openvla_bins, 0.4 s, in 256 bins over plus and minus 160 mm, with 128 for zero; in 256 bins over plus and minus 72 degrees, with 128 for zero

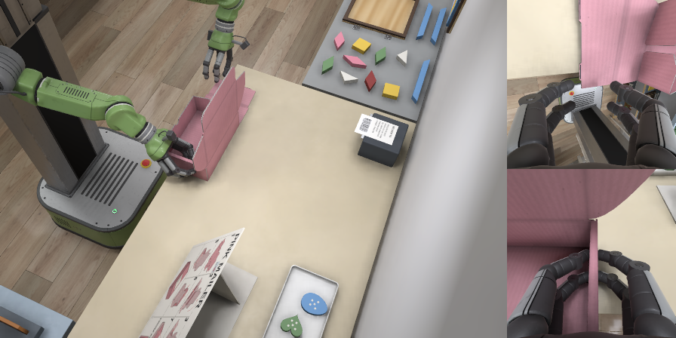R -180 -3 1350, 70 58 41, -36 79 -50, 5, tips 19 -7 144, 18 14 144, -18 12 144, -18 -8 143. L -124 -315 1551, -21 83 51, -33 44 -84, 52, tips 18 35 146, 18 -33 146, -18 -33 146, -18 34 146. Base. Camera 1179, 2 -53 -85

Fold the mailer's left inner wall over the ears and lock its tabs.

128 128 128 128 128 128 0 128 128 128 128 128 128 128 128 128 128 128 128 118 152 120 128 128 128 115 128 130 128 128 125 128 128 125 128 128 131 128 128 128 128
